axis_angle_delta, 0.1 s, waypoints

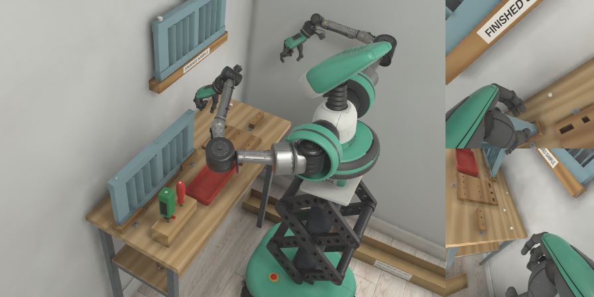R 402 -479 228, 1 -1 -100, 70 71 0, 41, tips 16 9 116, 15 85 118, 6 43 74, -9 40 66, -21 39 59. L 530 75 232, -2 0 -100, -100 -6 2, 28, tips 15 -26 125, 24 -68 125, 6 -69 125, -10 -40 66, -21 -39 60. Base. Camera -174 1272 1291, 34 -65 -68, -86 -50 6

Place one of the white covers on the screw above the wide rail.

right position: 0.0 0.0 0.0; rotation: 0.11 0.99 -0.13 0.3; gripper: 4.0; thumb: 0.0 0.1 0.0; index: 0.0 -0.1 0.0; middle: 0.0 0.0 0.0; ring: 0.0 0.0 0.0; little: 0.0 0.0 0.0
left position: 3.1 -2.4 -3.3; rotation: -0.02 -0.06 1.00 9.8; gripper: 2.8; thumb: 0.0 0.0 0.0; index: 0.0 0.0 0.0; middle: 0.0 0.1 0.0; ring: 0.0 0.0 0.0; little: 0.0 0.0 0.0
base: 0.0 0.0 0.0
